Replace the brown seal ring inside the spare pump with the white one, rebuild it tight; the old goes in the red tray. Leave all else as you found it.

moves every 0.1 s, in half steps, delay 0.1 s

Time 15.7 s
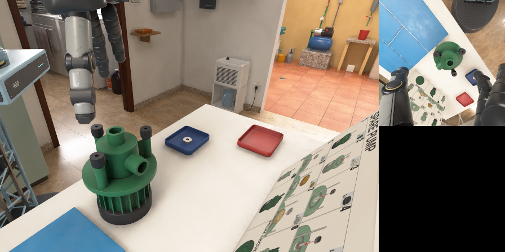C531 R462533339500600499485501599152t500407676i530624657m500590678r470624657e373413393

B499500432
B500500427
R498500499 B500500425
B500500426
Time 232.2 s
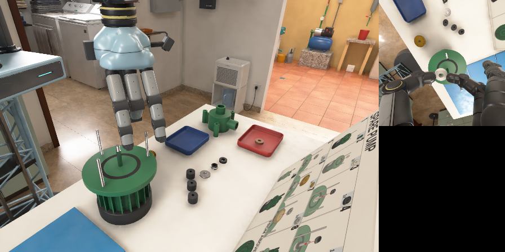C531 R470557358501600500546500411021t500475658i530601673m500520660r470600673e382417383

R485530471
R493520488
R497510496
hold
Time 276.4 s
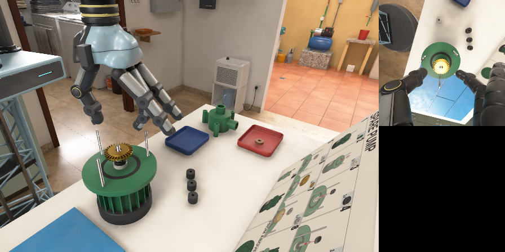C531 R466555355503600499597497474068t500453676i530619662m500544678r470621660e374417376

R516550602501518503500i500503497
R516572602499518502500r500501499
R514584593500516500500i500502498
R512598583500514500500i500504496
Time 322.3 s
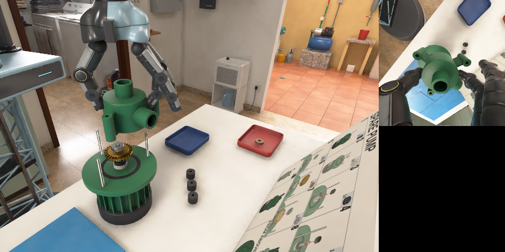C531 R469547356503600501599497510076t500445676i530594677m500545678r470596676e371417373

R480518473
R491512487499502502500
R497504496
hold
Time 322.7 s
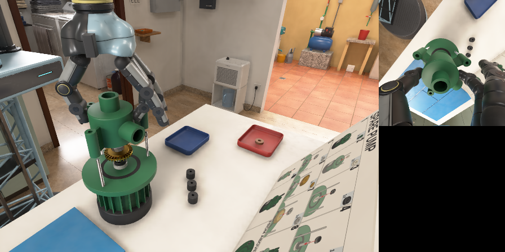C531 R465551350503600501600497509076t500445676i530594677m500545678r470596676e369418370

hold
hold
R502502501496500498500
R505506503495502497500
R504508502
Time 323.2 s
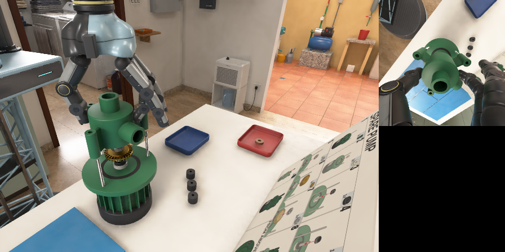C531 R465552350503600500600497509076t500445676i530594677m500545678r470596676e370418370

R502508501
R498508499
R499506502
hold
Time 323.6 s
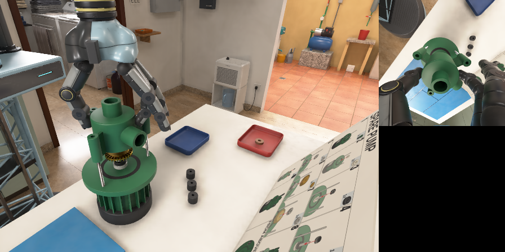C531 R466554351503600498600497508076t500445676i530594677m500545678r470596676e371418370

hold
hold
R498506499
R500518500
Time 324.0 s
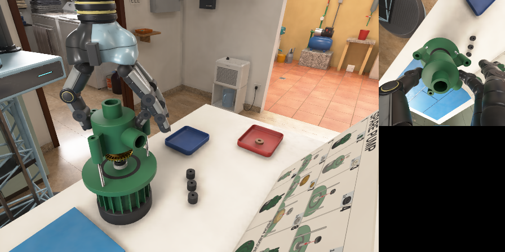C531 R466555351504600498600497508076t500445676i530594677m500545678r470596676e371418370

R500526500
R500528500
R500528500
R500528500
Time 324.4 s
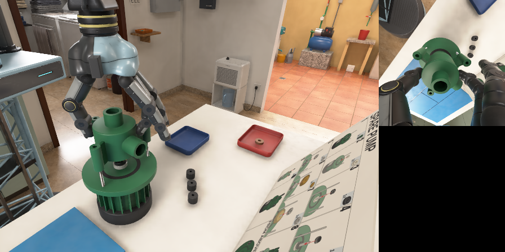C531 R466560351503600498600497508076t500445676i530594677m500545678r470596676e374420368

R500528500
R499526502
R499520502
R499516502
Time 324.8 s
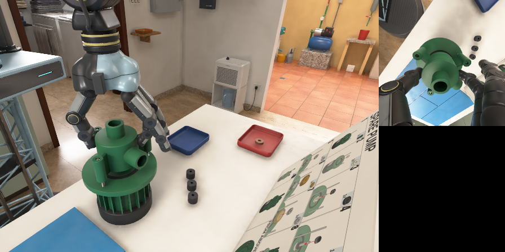C531 R466567351503600498600497508076t500445676i530594677m500545678r470596676e377422365

R500512500
R498510499e502508490
hold
hold
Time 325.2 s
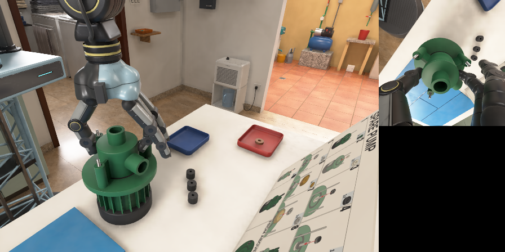C531 R466570351503600498600497508076t500445676i530594677m500545678r470596676e379424363

R500498500
hold
R500500500t500523497m500466492
Rt500508500m500488499
Rt500499500m500500501
R500500500500498500500m500501500
hold
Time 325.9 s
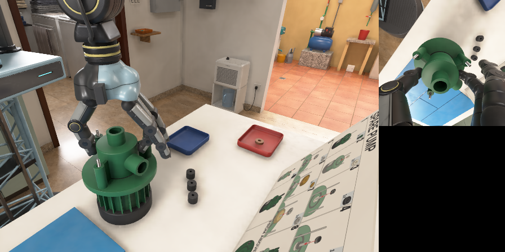C531 R466570351504600498600496508080t500443676i530594677m500546678r470596676e378424363

Rt500499500m500500499
R500498500t500498501m500502500
R500488500t500497501m500502500
R500474500
R500458500500502500500t500497500i500510495m500503500r500509495
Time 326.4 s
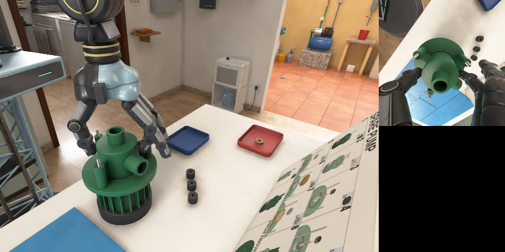C531 R466570351504600498600496509084t500441677i530594677m500549678r470596676e378424363

R500448500t500495499i500519490m500506500r500516490
R500444500t500495499i500520489m500509500r500517490
R500448500t500495499i500516489r500516489
R500468500t500497500i500509493r500513490
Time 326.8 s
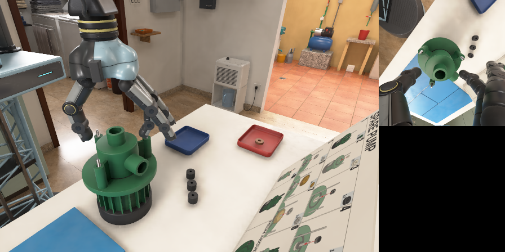C531 R466560351504600498600496508094t500437676i530611668m500554678r470610668e373420368

Rt500499500r500510492
R500500500t500502500i500506495
Rt500503500r500503497
R501496503t500504500i500507493m500498500r500501499
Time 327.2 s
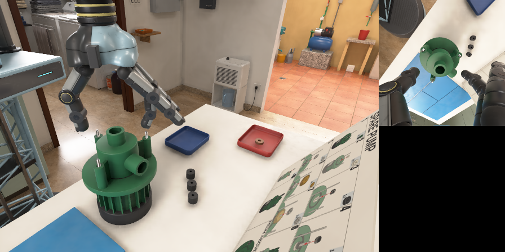C531 R466556351504600498600496508101t500434676i530617663m500558678r470624658e372418370

R512482508t500507500m500495500
R526468514t500510500m500491500
R554468532t500511500m500489500
R579484548t500509500m500488500e547518489
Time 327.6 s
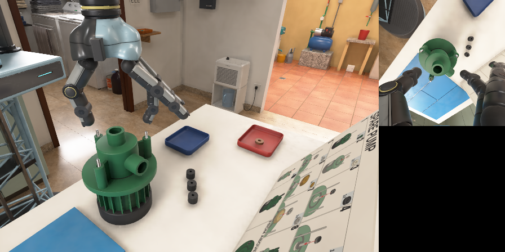C531 R469552352504600498600496508090t500440676i530619662m500554678r470625657e372418371

R596514558503500499500t500507500m500489500
R600540560503502499500t500507500m500489500
R590564557t500509500m500488500
R581584553501500498500t500510500m500488500
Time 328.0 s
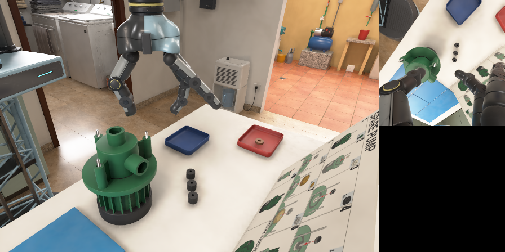C531 R487554363504600499600496508068t500450676i530619662m500540678r470625657e386424368

R566602542t500511500m500495500
R554612532502500496500t500512500m500495500e583564483
R537616524t500512500e572562483
R524614515t500506498i500504496m500488497r500498502e564558486
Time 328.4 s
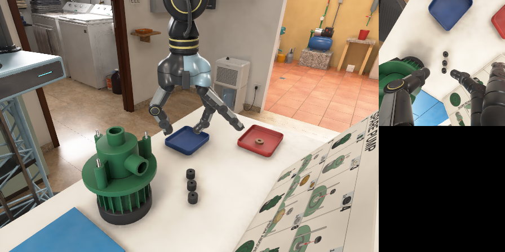C531 R502573373503600500600497507046t500461676i530619662m500531678r470625657e405437364

R512596508t500501500i500505495m500499500r500499500e551548491
R505576504t500502500r500500499e536536495
R500550500t500503500r500501499e521522497
R500530500t500503500e513512500
